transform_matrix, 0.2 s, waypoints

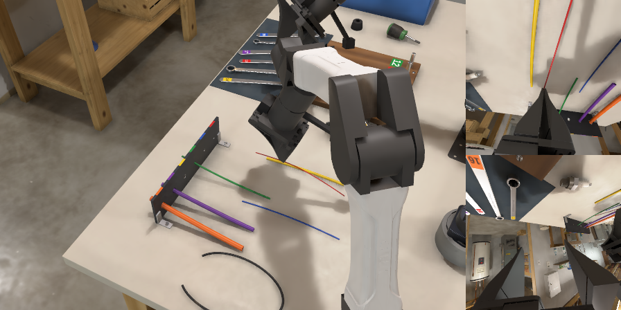R 480 -182 129, 49 63 -60, -81 59 -3, 75. L 359 34 53, 35 4 -94, -9 100 0, 1. Camera 56 643 780, 39 -56 -73, -83 -56 -2
right matrix: -0.338 -0.806 0.486 0.480 -0.501 0.591 0.632 -0.182 -0.797 -0.030 -0.603 0.129; gripper: 0.075
left matrix: -0.933 -0.092 0.347 0.359 -0.085 0.996 0.036 0.034 -0.349 0.004 -0.937 0.053; gripper: 0.001

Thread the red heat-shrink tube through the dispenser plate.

left matrix: -0.937 -0.109 0.332 0.399 -0.104 0.994 0.033 0.031 -0.333 -0.004 -0.943 0.059
